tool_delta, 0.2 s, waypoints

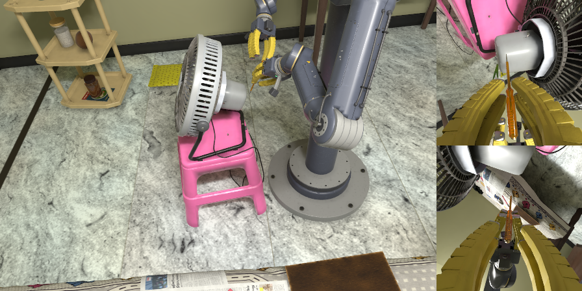R 91 775 1133, -16 47 -87, 82 56 14, 35. L 73 820 1062, -54 67 50, -82 -55 -14, 9. Camera 1589, -7 74 66, 100 10 0

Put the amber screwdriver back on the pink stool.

R500500512500500500499 L500500500500500500491
